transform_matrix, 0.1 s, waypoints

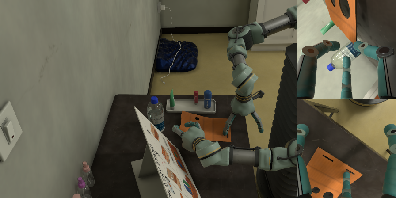R 411 80 24, -6 -12 -99, -1 99 -12, 142, tips 0 -82 147, 71 41 147, -71 41 147. L 654 145 62, 36 -88 -32, -4 33 -94, 31, tips 0 24 147, 20 -11 146, -20 -11 146. Base. Camera 679 1140 978, 8 -79 -60, -100 -4 -8
right matrix: -0.998 -0.005 -0.055 0.411 0.001 0.993 -0.119 0.080 0.056 -0.119 -0.991 0.024; gripper: 0.142; thumb: 0.000 -0.082 0.147; index: 0.071 0.041 0.147; middle: -0.071 0.041 0.147
left matrix: -0.933 -0.037 0.358 0.654 -0.350 0.330 -0.877 0.145 -0.086 -0.943 -0.320 0.062; gripper: 0.031; thumb: 0.000 0.024 0.147; index: 0.020 -0.011 0.146; middle: -0.020 -0.011 0.146
base: 0.000 0.000 0.000

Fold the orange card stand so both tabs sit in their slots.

right matrix: -0.996 -0.018 -0.084 0.409 -0.006 0.991 -0.134 0.078 0.085 -0.133 -0.987 0.020; middle: -0.069 0.041 0.148
left matrix: -0.959 0.086 0.269 0.634 -0.232 0.304 -0.924 0.147 -0.161 -0.949 -0.271 0.094; thumb: 0.000 0.023 0.147; index: 0.020 -0.012 0.146; middle: -0.021 -0.012 0.146
